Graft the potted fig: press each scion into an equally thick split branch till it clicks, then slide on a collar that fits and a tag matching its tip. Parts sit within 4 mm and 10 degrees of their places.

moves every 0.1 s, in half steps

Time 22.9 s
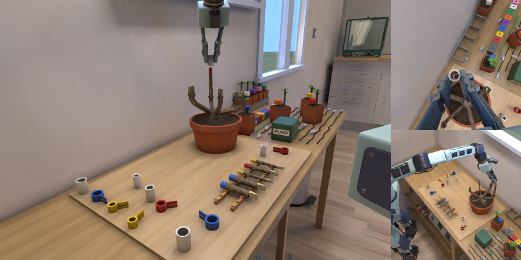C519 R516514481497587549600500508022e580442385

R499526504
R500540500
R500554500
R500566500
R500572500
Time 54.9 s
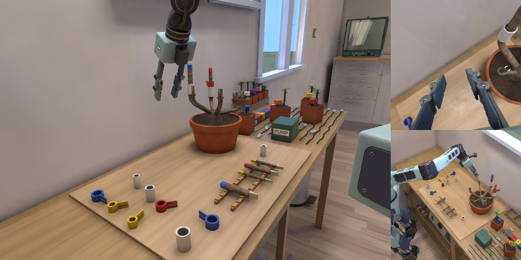C519 R477538437473587542584500554046e578455392

R444552425500490500500e456522502
R447552424500492500500e453526502
R445552423500492500500
R444552425499492502500
R444550425499490502500
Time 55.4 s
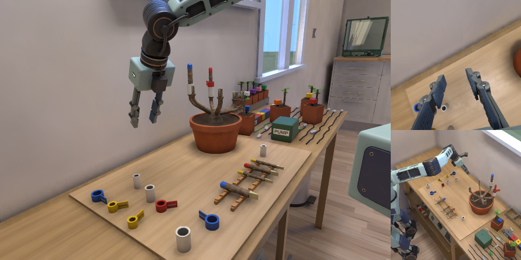C519 R462552417470587539579500561046e565461392

R447552424500490500500
R445552423500490500500e440538489
R445552423500492500500
R445550423500492500500
R446550426500492500500
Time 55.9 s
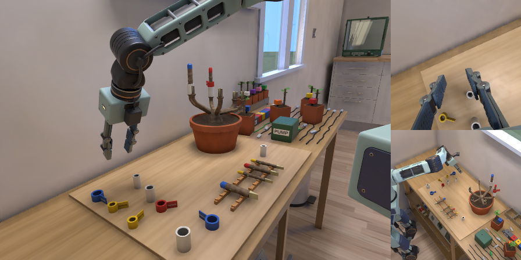C519 R447566396467587537574499567046e548470388

R449550426499490502500
R456540439499492502500
R468530453500494500500
R483516477
hold
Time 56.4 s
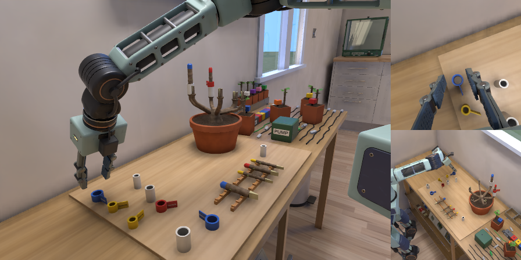C519 R437576382465587535570499572046e536477382

hold
R500500500
hold
R498500499
hold
hold
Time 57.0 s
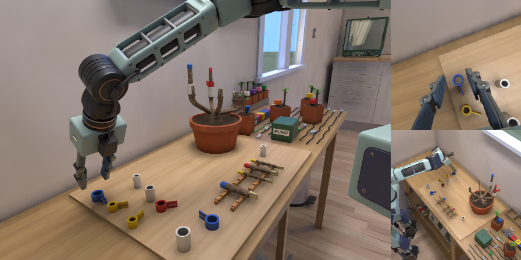C519 R437576382465587535570499572046e536477382

R500518500e500518503
R500534500
R500542500
R498536499
R501530498
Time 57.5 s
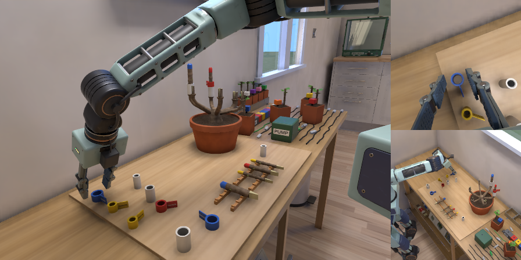C519 R436584382465587535570499572046e534482382

R500520500
R500510500
hold
hold
R500500500500500500480
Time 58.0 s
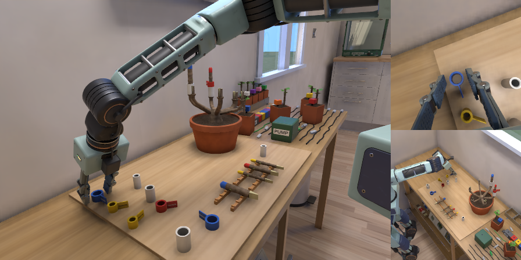C519 R436587382465587535570499572046e534484382

hold
hold
hold
hold
hold
R500500500500500500497
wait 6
R502500501
hold
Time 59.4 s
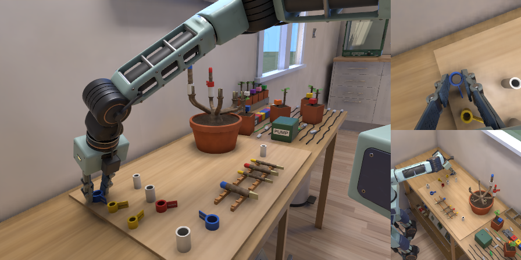C519 R436587382465587535570499572028e534484382

hold
hold
R507468510
R516438522500502500500
R533428543500504500500
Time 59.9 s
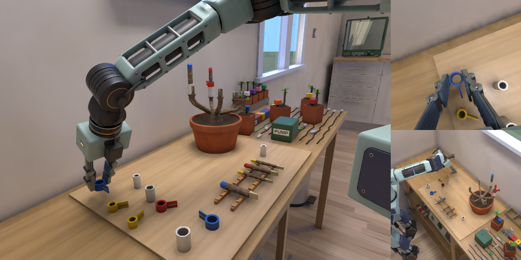C519 R438580384465587535570500571028e537479383

R545436557498506499500e557458528
R552438570498508499500
R554438571500508500500
R554436571500508500500
R555436572500508500500
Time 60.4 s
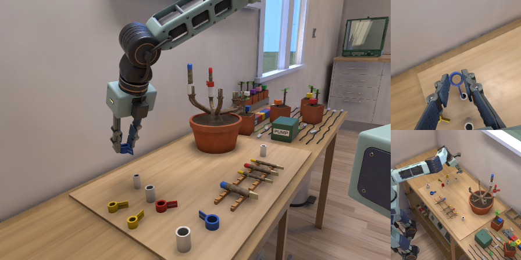C519 R453561404468587537575500566028e554466390

R555438572500506500500
R555438572500506500500e564466509
R555438572501508498500e561470506
R554440571500508500500e556472502
R554438571500508500500e556472500
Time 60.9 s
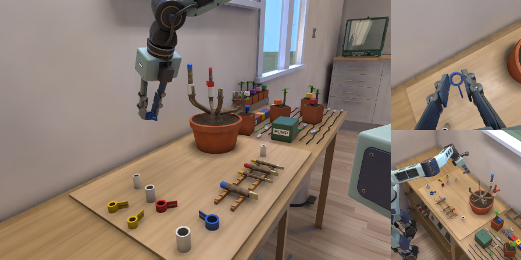C519 R468544423470587539579500561028e571457392

R555438572500508500500e552474497
R554438574501508498500e548476496
R555438572501508498500e544480496
R554438571500508500500
R555438572500508500500
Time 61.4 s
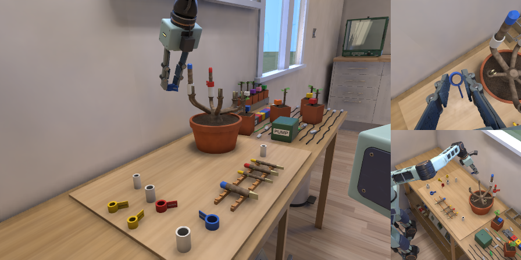C519 R483527443473587541584500555028e584451391

R555438572500508500500
R554440571500508500500
R554438571503508500500
R552440570503506500500
R545450557500506500500e513502500
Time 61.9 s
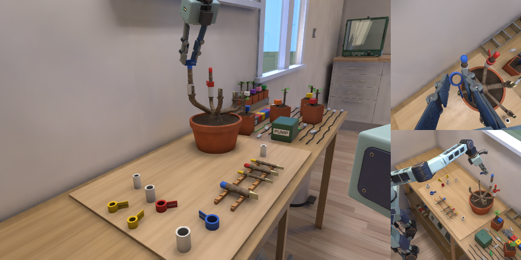C519 R498511462476587543587500550028e592447389

R533464543500506500500
R517482523
R504492508
hold
hold
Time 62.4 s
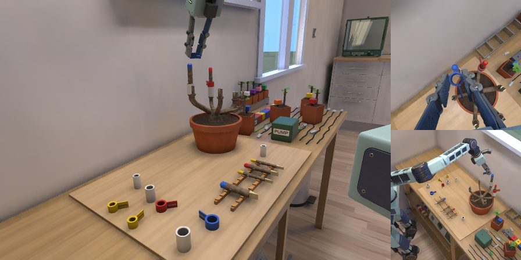C519 R501507466477587543588500548028e592448389

R488506519
R479510537
R478518539
R485518526
R493520512
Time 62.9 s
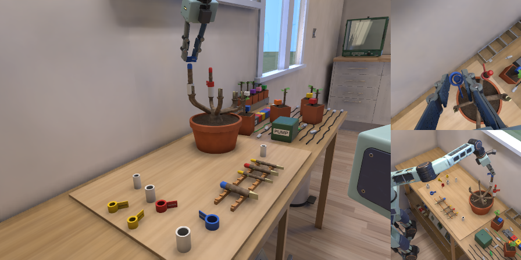C519 R497511473477587543588500548028e585453392

R496524505
R500536500
R501550498
R502560501
R500562500
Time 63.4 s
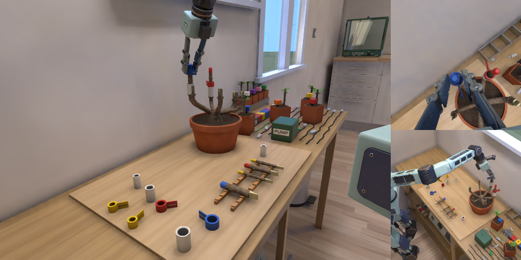C519 R497523474477587544588500548028e586457393

R500552500
R500536500500500500514
R500518500
hold
hold
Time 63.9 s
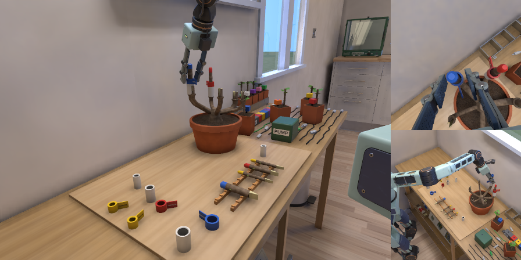C519 R497530474477587544588500548042e586460395

hold
hold
R507474480498498499500
R516450459495498496491e527468488
R523452437489496494500
R524478423484494491500
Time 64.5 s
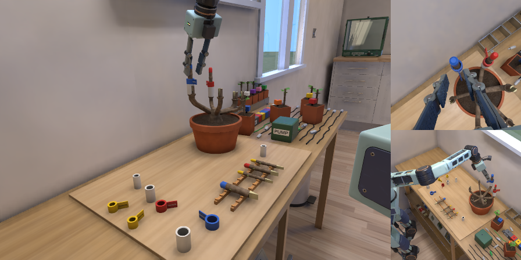C519 R501522463478590539587500550033e590455393

R525498408481492488500
R526510397477490487500
R526518394474490485500
R527526395473490482500e508500499
R525534401475490481500
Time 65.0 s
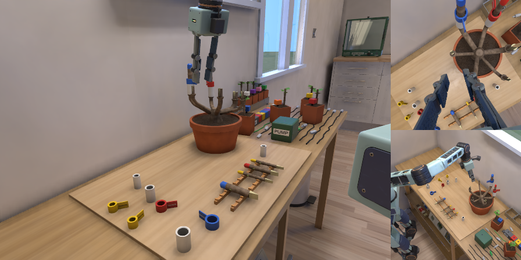C519 R507526436488598518582499557033e596449390

R524544405473488482500
R524552410472488481500
R522560411473488479500
R520570417474488478500
R520576425474488478500e467544520
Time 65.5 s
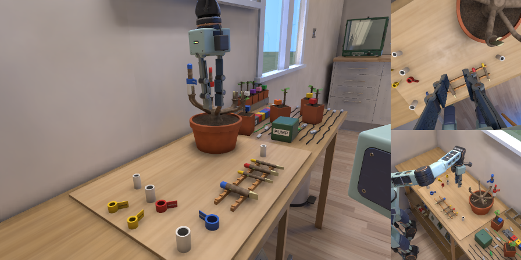C519 R513541413506600495575499566033e593454392

R519580426473488477500e463554522
R519580429475488476500e457556520
R519582429475488476500
R519582429477488475500
R519582429477488475500
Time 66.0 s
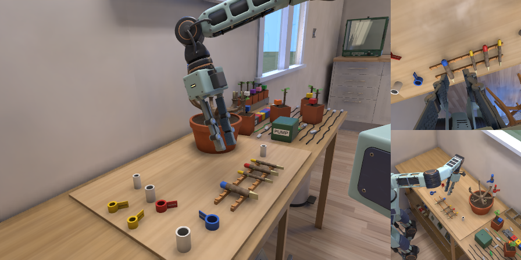C519 R519564394530592475567499574033e581469397

R518578431478488476500
R517564442483490479500
R513548457488494486500
R507526478493496492500
R502508494
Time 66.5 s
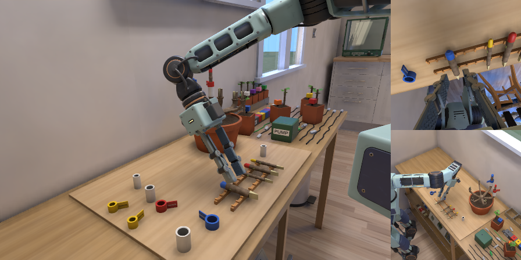C519 R522577382544583466561499579033e570481397

hold
hold
R499516502e502514501
R499534502e499528502
R500540500
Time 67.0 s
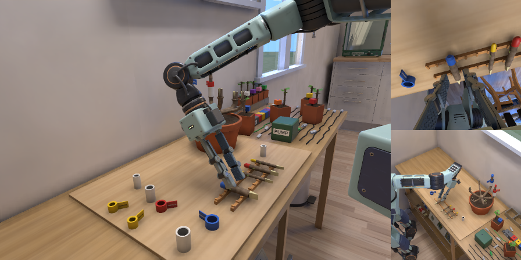C519 R522580382544583466561499579033e569484397

R500538500
R500530500
R500520500
R500510500
hold
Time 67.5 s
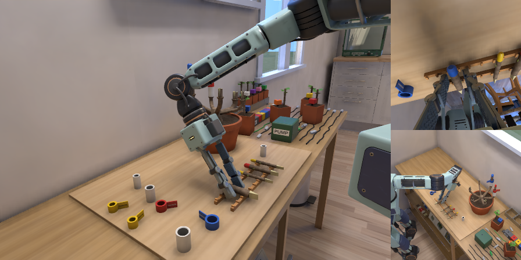C519 R522587382544583466561499579033e568488397

hold
R500500500500500500466
hold
hold
hold
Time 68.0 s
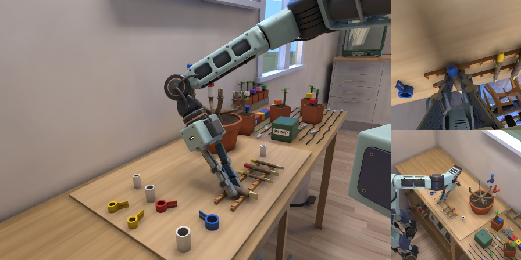C519 R522587382544583466561499579016e568488397

hold
hold
hold
hold
R501470506503504502500
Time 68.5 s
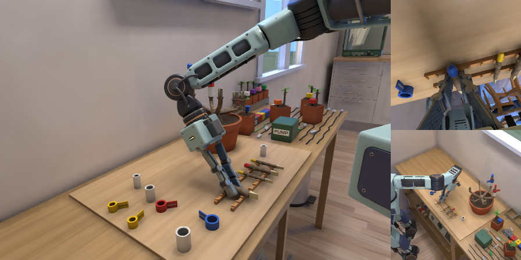C519 R522587382544583466562499579016e568488397

R502442514505510506500
R505432529510516513500
R507438540513520515500
R508442546516524515500e571448499
R506444548518526516500
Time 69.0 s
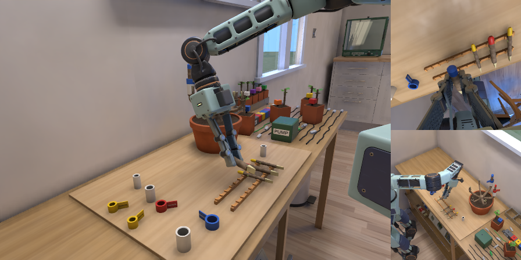C519 R523572390530591470573499569016e582474398

R508444549519528517500
R510442550521528516500
R510444550522526514500
R508446549522526514500
R508446549523526513500e548454476
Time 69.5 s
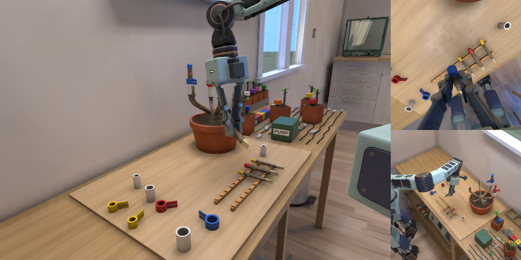C519 R526555405508599486589499546016e599459394

R508442549524526511500
R508444549523526510500
R510444550524526508500
R510444550525526507500
R510444550525526507500
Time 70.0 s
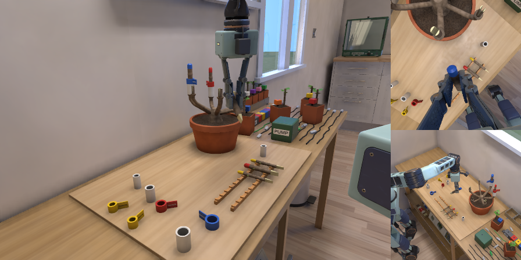C519 R528539419499600509597499522016e608445385

R510446550526526505500e510458470
R510448550528526503500
R510454550526526502500
R510458550527526501500
R510464553527526501500
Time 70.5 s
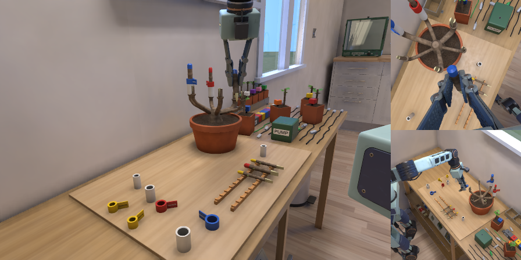C519 R531526432501594533600500498016e607434378

R511468551527526498500
R511474551525526497500
R510480553526526495500e467488497
R511486551526526495500e462496504
R512490554528526493500e456502509
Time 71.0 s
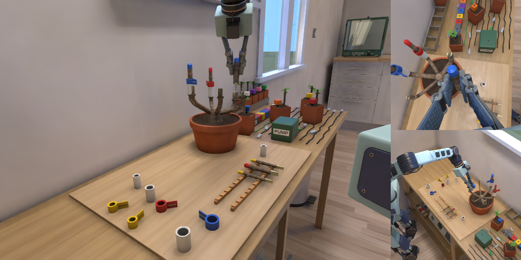C519 R533521445513585551597500476016e599429376

R512494554526526492500
R512502554526526489500
R513506553526526489500
R513508553524526488500
R513508553523526487500
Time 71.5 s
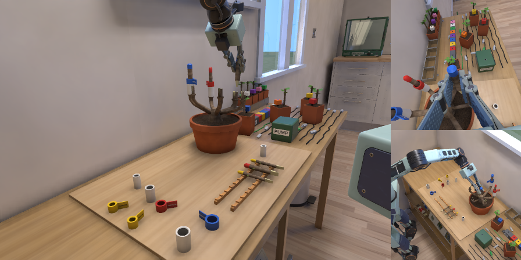C519 R537521460534569563588500452016e584435381

R511508551524524485500
R510508543520520487500
R509506532514516491500
R505502516
hold
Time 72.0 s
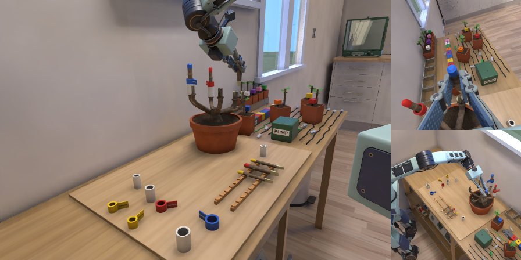C519 R539523470551556565579500438016e572445386

hold
R500500500500500500500
hold
R497502500
R487512497
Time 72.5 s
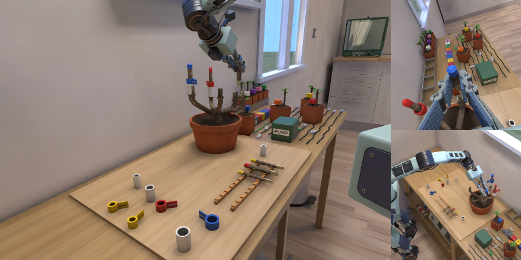C519 R539523470551556565579501438016e572445386

R477524497
R481532498
R493534500
R501536498e499522512
R501534498e502522511
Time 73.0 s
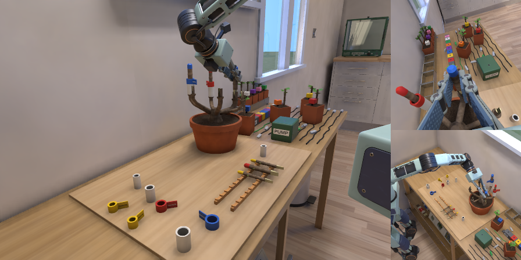C519 R536532469551556565579500438016e568450388

R500532500
R500530500
R500532500
hold
hold
R500512503
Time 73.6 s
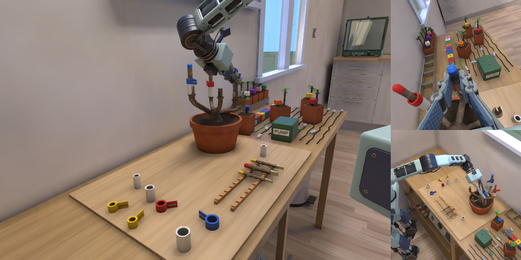C519 R536533469552554567578501438016e568453389

R502496501
R500492500
hold
R500492500
hold
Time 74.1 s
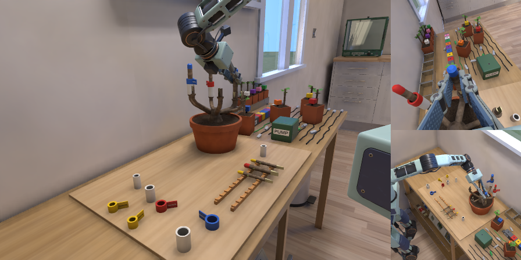C519 R536533469551556565579500438016e568451389

R500492500500500500515
hold
hold
hold
hold
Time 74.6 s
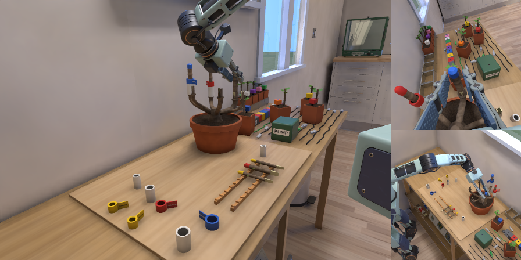C519 R536532469551556565579501438031e569451389

hold
R487480475500498500514
R472462448499496502500
R464462425499494502500
R467480415496492502500
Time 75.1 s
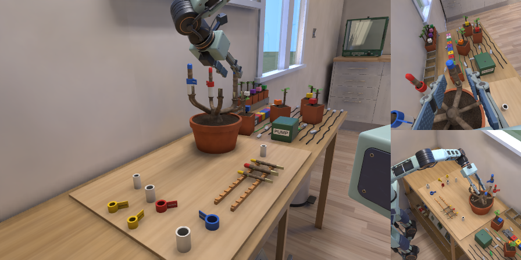C519 R530525457548557567581501441045e568444385

R469492409496490502500
R471500403493488502500e502470481
R468504397493486502500e501474483
R469508399493488502500e496478482
R470512401492486504500e493480482
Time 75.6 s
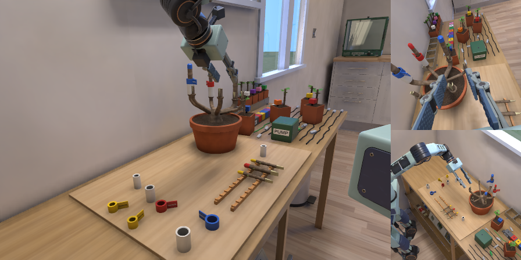C519 R522526431538561570588501452045e569435379

R470518404492484504500e494484485
R471526403492482504500e488490489
R470532404490480503500e486496492
R470536407489478502500e485500496
R471542410488476503500e483506499
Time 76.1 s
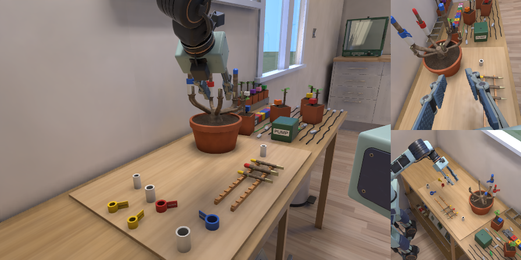C519 R514534405522567571595500470045e565433376

R471548413488476503500e478512503
R474554412488474503500e474518505
R472556411486472502500e470522507
R474554412486474502500e465526506
R474556412486474502500e461532505
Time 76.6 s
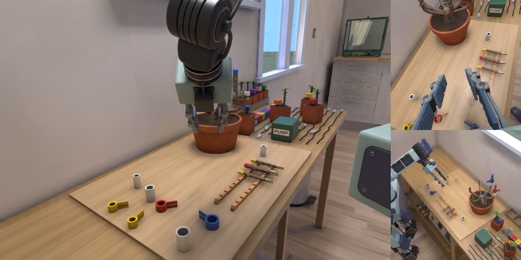C519 R506548381504575566600500494045e557438377

R473556414487472500500e458536503
R473554414486472499500e454538500
R474554412486472499500e451540498
R472556411487472497500e448544498
R472556411487472497500
